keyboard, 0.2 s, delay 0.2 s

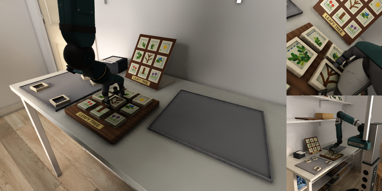R -103 307 499, 2 100 5, 61 -5 79, 36, tips 15 12 125, 16 80 125, 6 45 63. Camera 351, 1 50 87, 100 -2 0

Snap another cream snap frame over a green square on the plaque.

> f1 k1 x15
